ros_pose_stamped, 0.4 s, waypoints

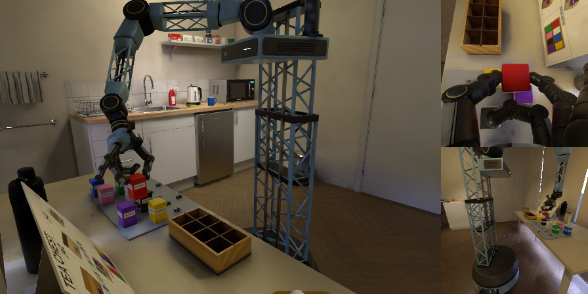R 611 209 177, -15 67 -73, 96 27 6, 43, tips 0 -32 176, 30 115 164, 0 34 180, -30 -26 119. Base. Camera 648 1061 481, -35 -90 -25, -93 37 -2
pose: {position: {x: 0.6114, y: 0.2094, z: 0.1772}, orientation: {x: -0.552, y: -0.749, z: -0.241, w: 0.276}}
gripper: {position: 0.0425}
thumb: {thumb_x: 0.0000, thumb_y: -0.0320, thumb_z: 0.1759}
index: {index_x: 0.0303, index_y: 0.1154, index_z: 0.1645}
middle: {middle_x: 0.0000, middle_y: 0.0338, middle_z: 0.1796}
ring: {ring_x: -0.0303, ring_y: -0.0255, ring_z: 0.1189}
base: {forward: 0.0000, left: 0.0000, turn_left: 0.000}

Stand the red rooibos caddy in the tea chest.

pose: {position: {x: 0.5246, y: 0.3383, z: 0.1771}, orientation: {x: -0.551, y: -0.749, z: -0.242, w: 0.278}}
gripper: {position: 0.0280}
thumb: {thumb_x: 0.0000, thumb_y: -0.0209, thumb_z: 0.1731}
index: {index_x: 0.0303, index_y: 0.1160, index_z: 0.1640}
middle: {middle_x: 0.0000, middle_y: 0.0193, middle_z: 0.1765}
ring: {ring_x: -0.0303, ring_y: -0.0252, ring_z: 0.1191}
base: {forward: 0.0002, left: 0.0000, turn_left: 0.000}
